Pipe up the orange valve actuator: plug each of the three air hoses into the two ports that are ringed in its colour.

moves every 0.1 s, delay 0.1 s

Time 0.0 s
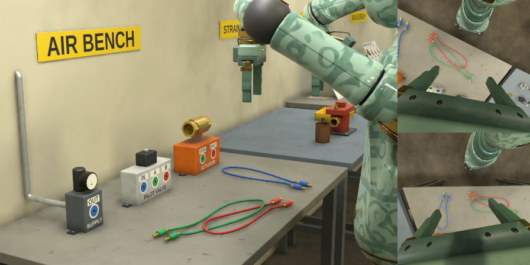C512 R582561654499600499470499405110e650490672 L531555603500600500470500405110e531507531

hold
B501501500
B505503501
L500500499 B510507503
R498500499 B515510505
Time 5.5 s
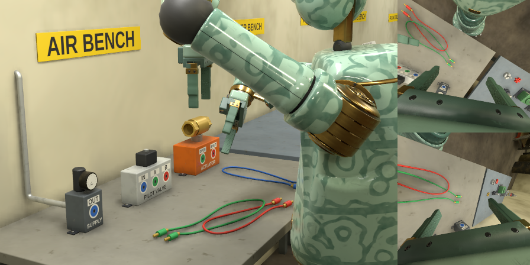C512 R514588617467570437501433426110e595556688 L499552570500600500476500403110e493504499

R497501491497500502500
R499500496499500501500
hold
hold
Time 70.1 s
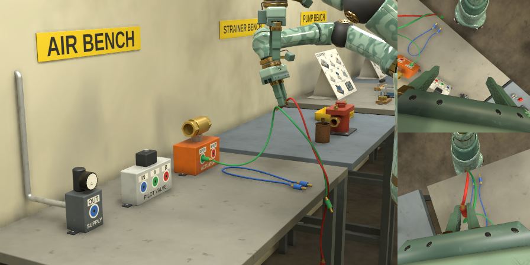C512 R569581723529594480442500418014e623525756 L549534638500600500492500400110e591499582

hold
hold
hold
hold
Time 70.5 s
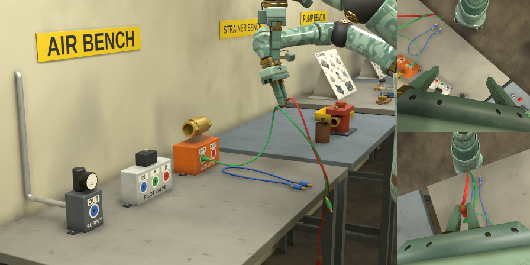C512 R569581723529594480442500418014e623525756 L549534638500600500492500400110e591499582

hold
hold
hold
hold
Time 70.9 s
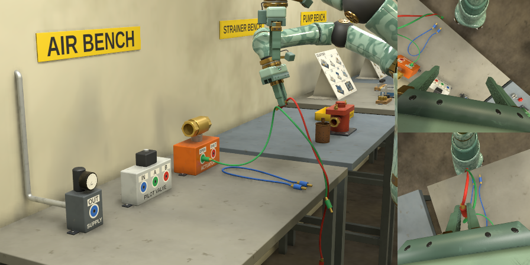C512 R569581723529594480442500418014e623525756 L549534638500600500492500400110e591499582

hold
hold
hold
hold
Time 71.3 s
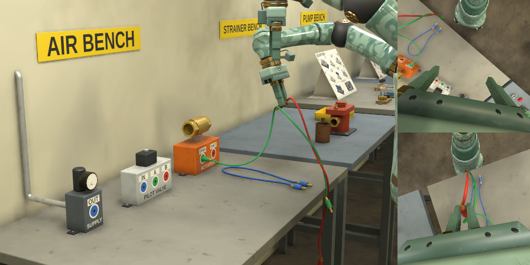C512 R569581723529594480442500418014e623525756 L549534638500600500492500400110e591499582

hold
hold
hold
hold
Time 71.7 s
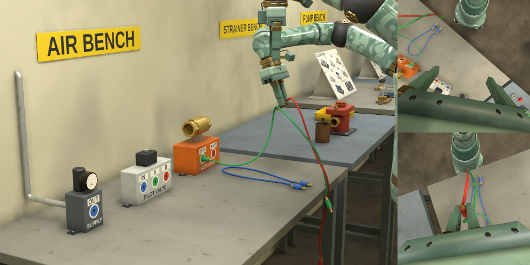C512 R569581723529594480442500418014e623525756 L549534638500600500492500400110e591499582

hold
R495499496503502504500
R489499492506504509500
R481500486507507510500
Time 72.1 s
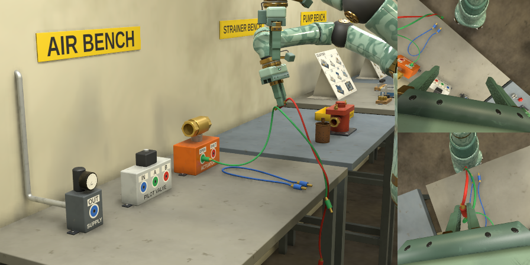C512 R567581721522596484440501420014e622525755 L549534638500600500492500400110e591499582

R474502481506510509500
R466504475505513507500
R460506471503516504500
R457508467502518502500
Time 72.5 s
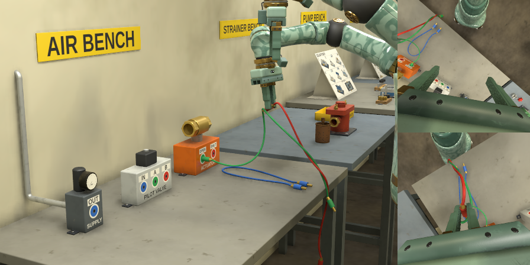C512 R553583711511599489426501433014e612525748 L549534638500600500492500400110e591499582

R457508466501518502500
R458508465499518501500
R460509465498518500500
R462510466497518500500
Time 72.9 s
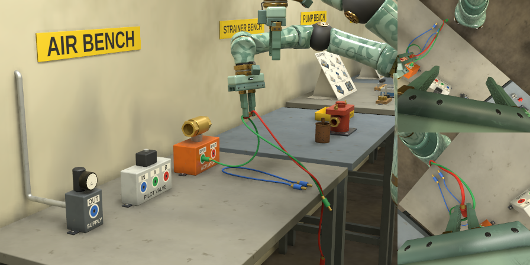C512 R534587697508599486411501455014e596528733 L549534638500600500492500400110e591499582

R465508467495517499500
R470507470493516499500
R475506473491515499500
R481505480490514499500
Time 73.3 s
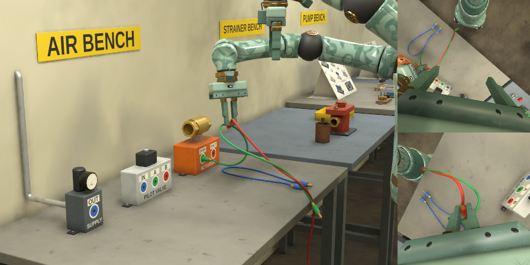C512 R521590684506597475403501477014e587535718 L549534638500600500492500400110e591499582

R486504486490513499500
R491502492489511499500
R495501497489509499500
R497500500490508500500
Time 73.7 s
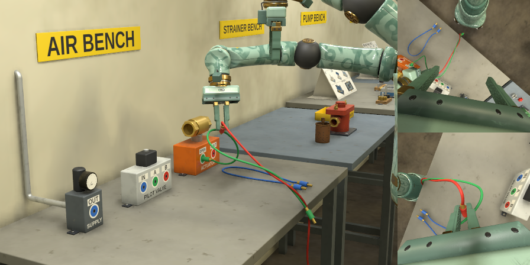C512 R516591679503591459400500493014e586540716 L549534638500600500492500400110e591499582

R498498501491507500500
R500497501492505500500
R500498501494504500500
R500498501
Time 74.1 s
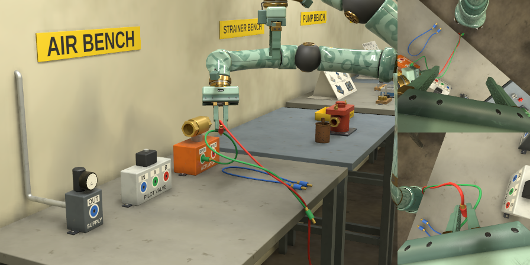C512 R515591680499586449400500502014e587542721 L549534638500600500492500400110e591499582

R501499500498500500500
R501499500499500500500
hold
hold
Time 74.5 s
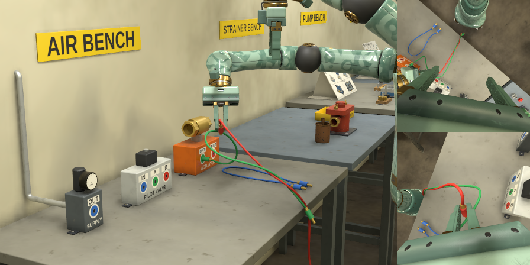C512 R516591680499585448400500502014e588543722 L549534638500600500492500400110e591500582

hold
hold
hold
hold
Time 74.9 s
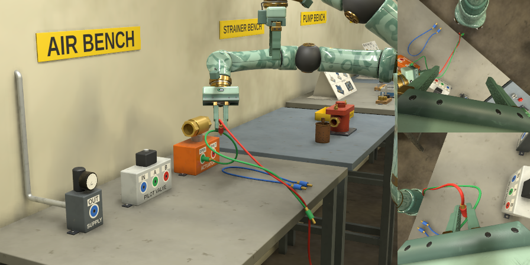C512 R516591680499585448400500502014e588543722 L549534638500600500492500400110e591499582

hold
hold
hold
hold
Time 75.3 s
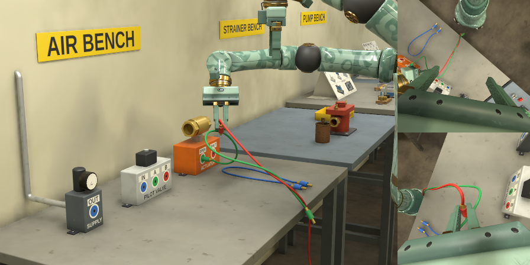C512 R516591680499585448400500502014e587543722 L549534638500600500492500400110e591499582

hold
hold
hold
hold
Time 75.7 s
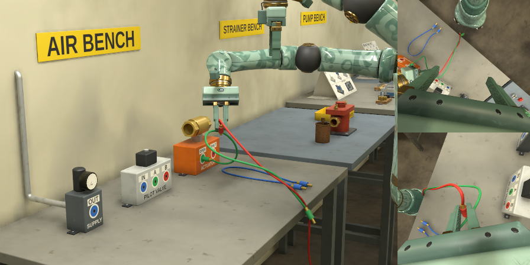C512 R516591680499585448400500502014e587543722 L549534638500600500492500400110e591500582

hold
hold
hold
hold
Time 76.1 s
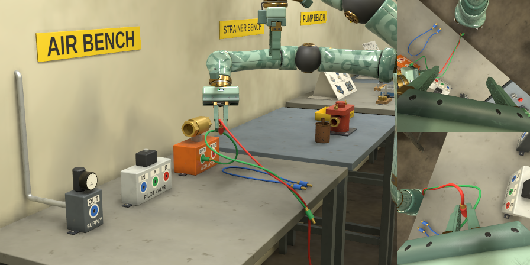C512 R516591680499585448400500502014e587543722 L549534638500600500492500400110e591499582

hold
hold
hold
hold
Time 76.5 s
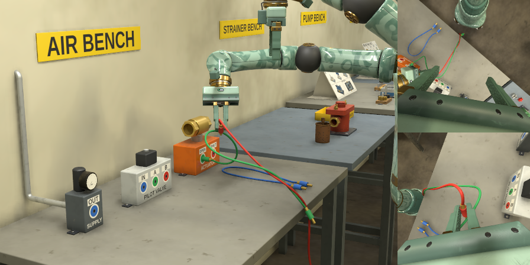C512 R516591680499585448400500502014e587543722 L549534638500600500492500400110e591499582

hold
hold
hold
hold
